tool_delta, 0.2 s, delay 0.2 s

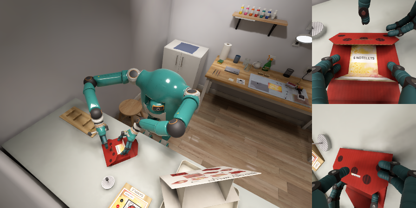R -278 920 549, 21 89 -40, -44 45 78, 59, tips 0 -39 137, 12 37 138, -12 36 138. L -178 937 557, -58 75 -30, -41 5 91, 103, tips 0 61 145, 12 -60 146, -12 -60 146. Base. Camera 981, 5 68 73, 100 -7 0

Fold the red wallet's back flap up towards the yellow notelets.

R491500502501500501503t500500500i500500500m500506502 L495499506501499501497t500499501i500501500m500504501
